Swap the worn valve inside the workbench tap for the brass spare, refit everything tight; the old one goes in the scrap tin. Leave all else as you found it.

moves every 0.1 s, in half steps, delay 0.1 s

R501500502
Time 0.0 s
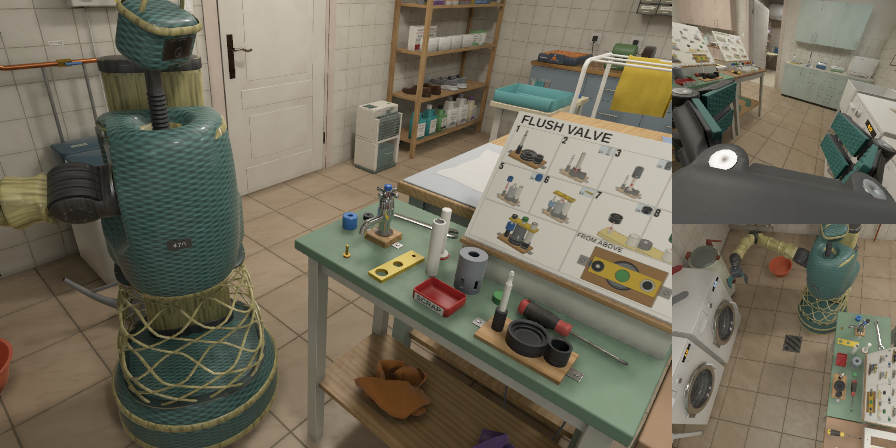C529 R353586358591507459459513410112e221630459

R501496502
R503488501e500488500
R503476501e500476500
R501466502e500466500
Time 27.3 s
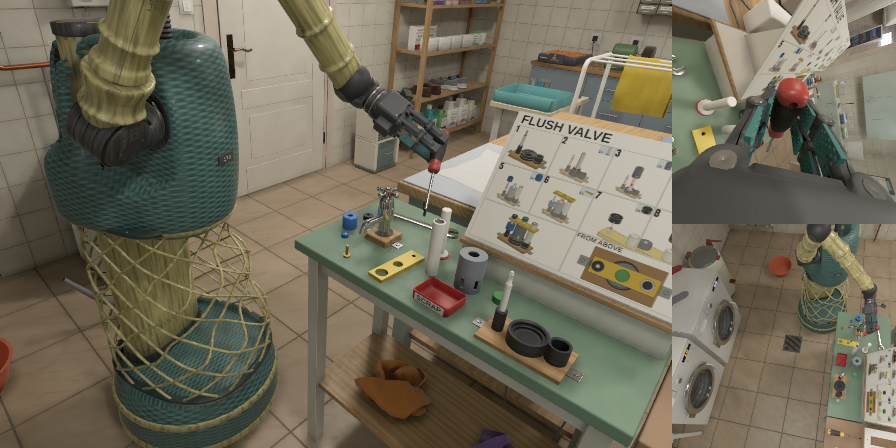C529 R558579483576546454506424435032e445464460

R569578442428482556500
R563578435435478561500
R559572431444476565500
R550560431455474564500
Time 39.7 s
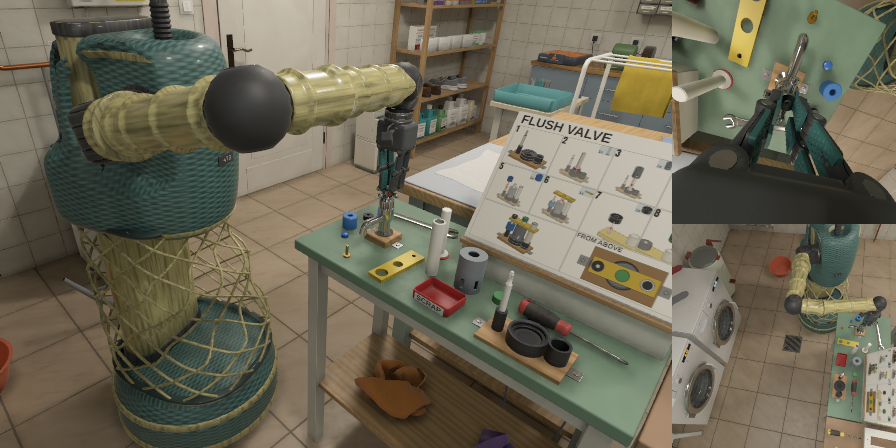C529 R538605501500600500425500567017e473539400

R500500500500516500500
R503498496502534499500
R503496494502560499500
R504498491500586500500
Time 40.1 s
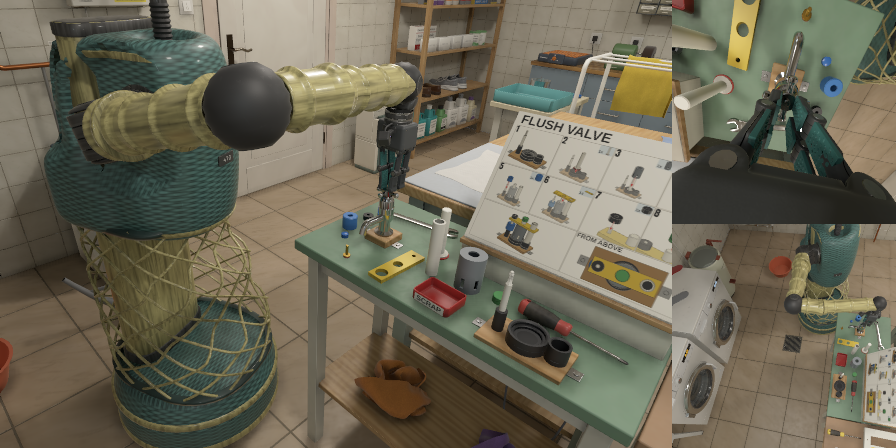C529 R538605501500600500434500575017e473538400

R503498492500600500500e493478504
R503498492500604500500
R500500491500606500500
R497500490500606500500
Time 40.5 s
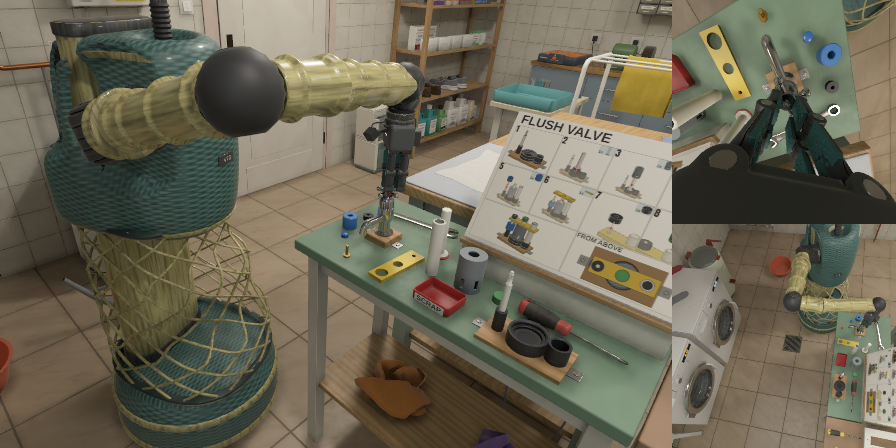C529 R539605499500600500499500600017e471533401

R495498491500604500500
R494498492500604500500
R492500493500604500500
R491498496500604500500
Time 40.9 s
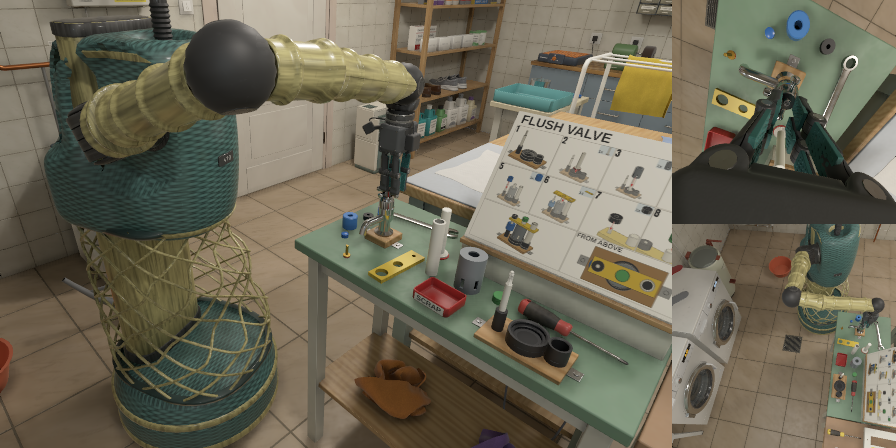C529 R538605496500600500570500571017e468525402

R489498497500604500500
R488500499500606500500
R489500501500606500500
R490498503500604500500
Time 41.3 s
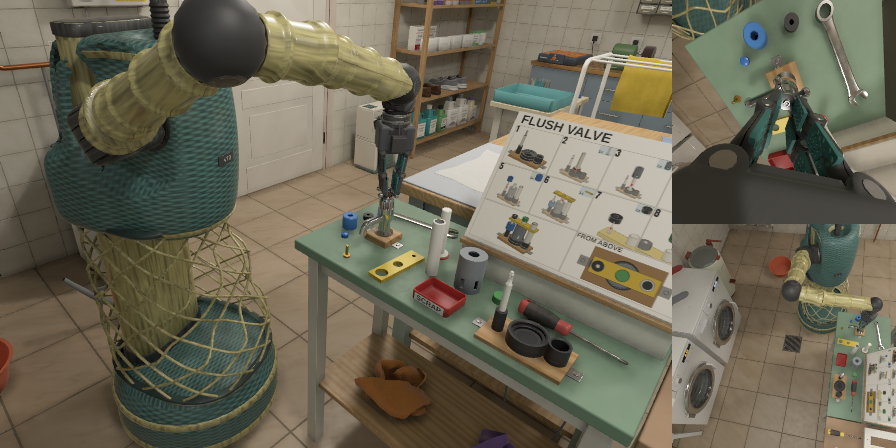C529 R536605496500600500600500500017e465516404

R491498505500604500500e490462519
R490498507500604500500
R493500508500606500500
R495500512500608500500
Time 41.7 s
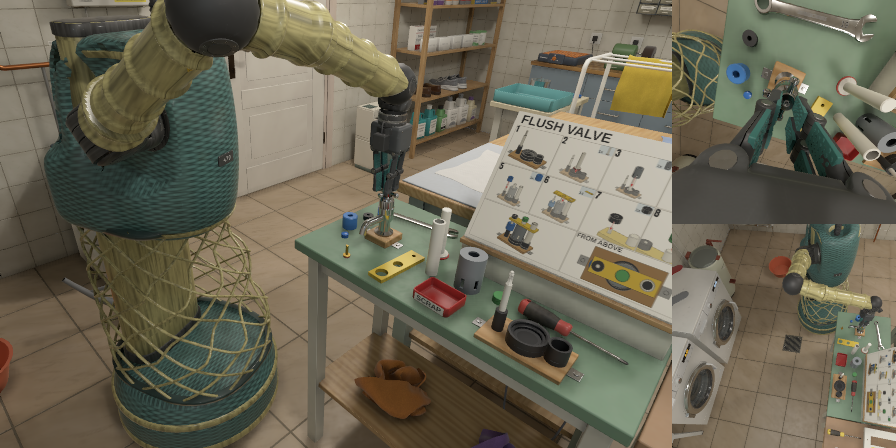C529 R534605497500600500571500429017e462507409

R497498511500608500500
R499498512500608500500
R501500511500610500500
R503500510500610500500
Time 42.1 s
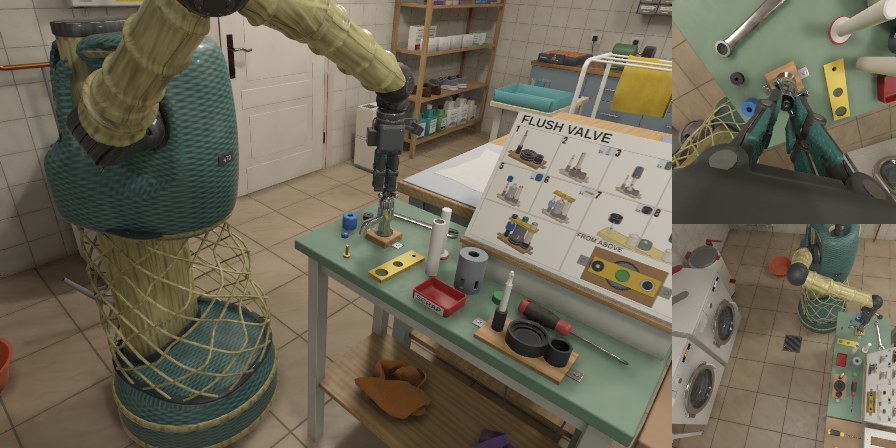C529 R533605499500600500497500400017e460496418

R504498512500610500500
R507498510500610500500e492442576
R508500507498610501500
R510500506498610501500
